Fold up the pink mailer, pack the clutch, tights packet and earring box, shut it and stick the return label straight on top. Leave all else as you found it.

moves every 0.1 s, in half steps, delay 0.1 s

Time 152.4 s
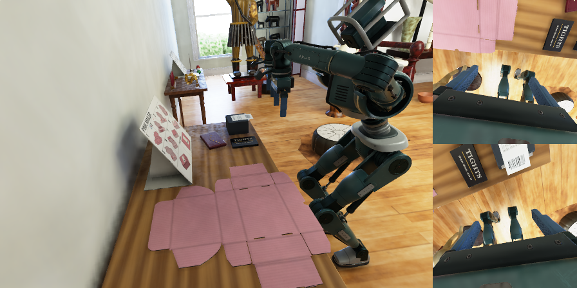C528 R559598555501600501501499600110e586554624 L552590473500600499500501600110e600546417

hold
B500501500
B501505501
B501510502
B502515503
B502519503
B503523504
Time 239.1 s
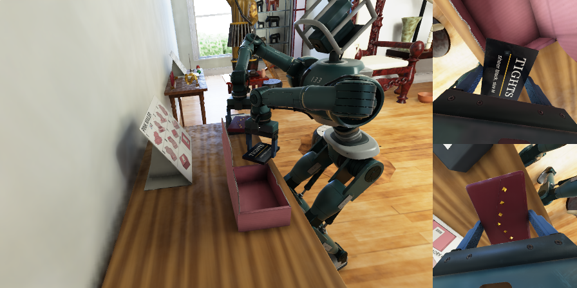C528 R517623514501600500598500478095e532541580 L534622445500600500416500554088e585553388

B507499576
B507499576
B506499573
B506499569
B506499564
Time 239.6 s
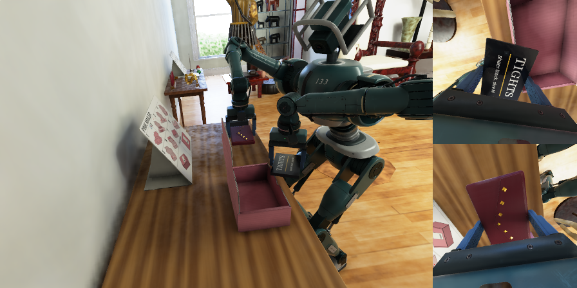C528 R518623481500600500600500510095e513541552 L555622422500600500403500525088e618553383

B505499557
B504499549
B504499539
B503500528
B502500517
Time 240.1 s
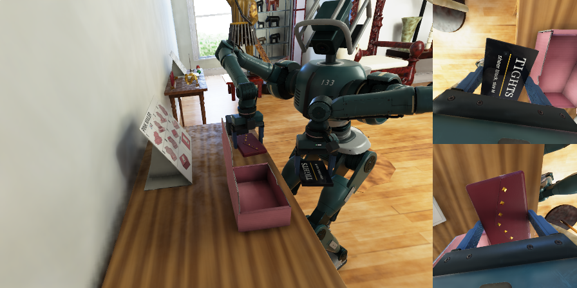C528 R522623465500600500597500526095e505541533 L569622412500600500400500509088e638553385

hold
hold
hold
hold
hold
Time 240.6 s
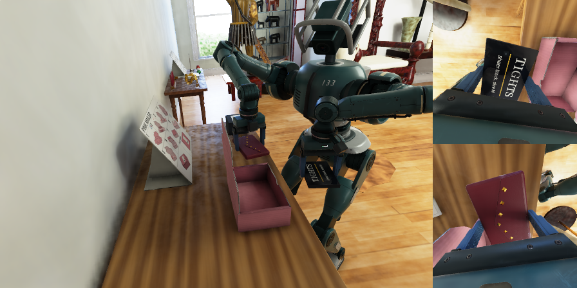C528 R523623463500600500596500528095e505541532 L571622411500600500400500507088e639553385

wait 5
R504504452500504500500 L480500450500504500500
R506508405500510500500 L459500400500506500500
R508510387500512500500 L454504380503508500500
R509508388499512501500 L453502385500508500500e470508498
R508508390499512501500 L451498386499508501500e459504501
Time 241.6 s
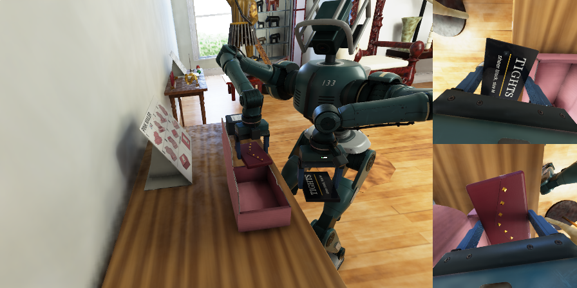C528 R524625441500600501598500520095e511547511 L562622387501600501401501513088e635557384

R506512391497512500500 L451500383499508501500e452508502
R503526405497510500500 L451502383499508501500e442514503
R499544426500508500500 L455500393499508501500e436518506
R490570455 L473500434499506501500
R483590480499502501500 L490500479
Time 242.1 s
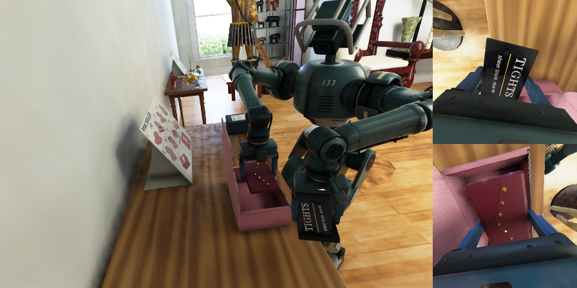C528 R525633419500600501599499512095e522562491 L551622360500600501402500519088e621560385

R487582496
R494562500 L499498501
R497542500
R500526500
R499514501
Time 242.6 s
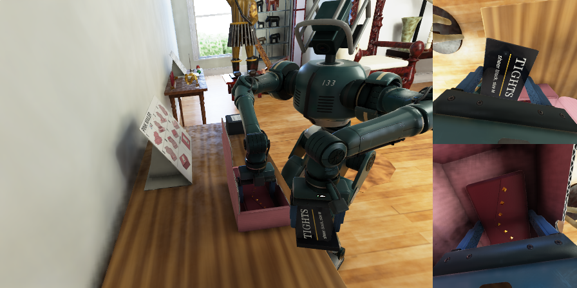C528 R524651418500600500599500512095e521571489 L551623359500600500402500519088e621560385

R499506501500500500510
hold
hold
R500500500
hold
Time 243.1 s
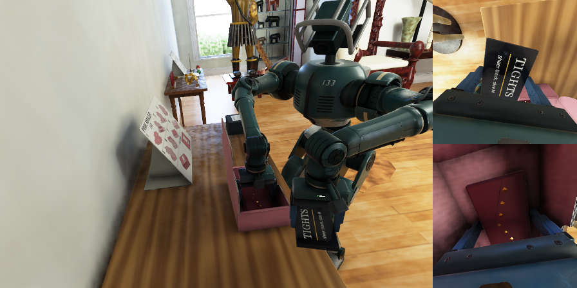C528 R523652418500600500599500512105e521572489 L551622359500600500402500519088e621560385

hold
hold
hold
R499500501
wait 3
R500480500
R501454499
R507420502
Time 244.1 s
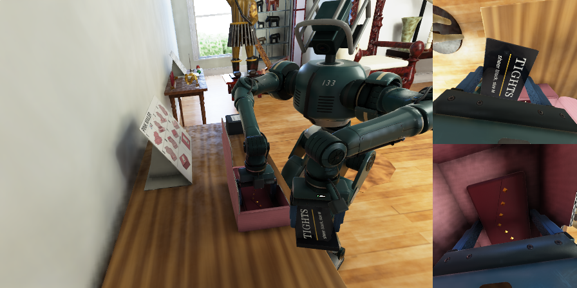C528 R523649418500600500599500512105e521569490 L551623359500600500402500519088e621560385

R513398510e500432520
R512406533e488424537
R512430558500500500496 L496500507
R510458588 L479504545500494500500
R506478610501500499496 L463506586499486499500
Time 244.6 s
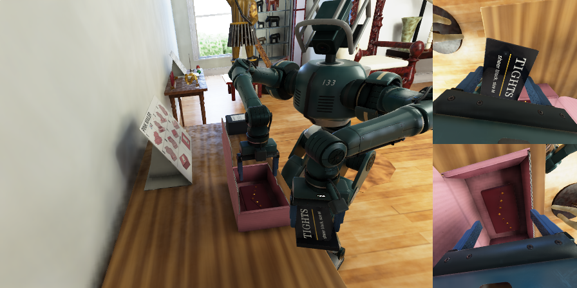C528 R526627427499600499599501512101e515550503 L550623361500600500402500519088e620560385

R499490620 L456506607499484499500
R491494620501502499500 L456508609500484500500e466484516
R485496620e471468606 L457508605501484501500e459484520
R481498621501502499500e477474608 L456506604501484501500e453486523
R479498620500504500497 L456506607500484500500e446488527
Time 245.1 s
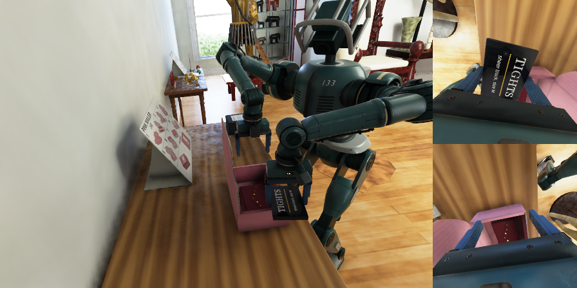C528 R523624460500600500599500511100e506540532 L537625390500600500400500503088e609556390

R475500618500504500500 L456508607500484500500e441490531
R467500615499504499500 L457510605500484500500e441490537
R458500612497504500500e485542640 L457508597501484501500
R448502608494506500500e486576650 L475504560
R443504605492508500500e504588651 L491500520
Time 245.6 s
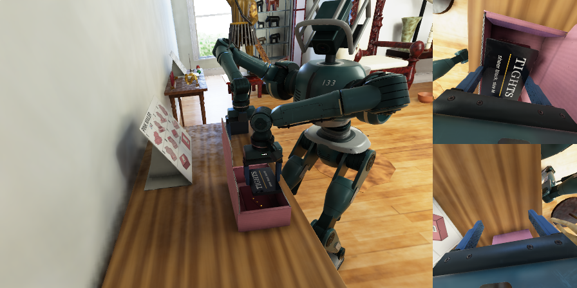C528 R513623494500600495600500506097e502547569 L525627418500600500401500489088e595553399

R439502604492508500500e524596643
R437502605493506501500
R439504606493506501500
R440502605490508501500
R437502605490508501500 L501500499
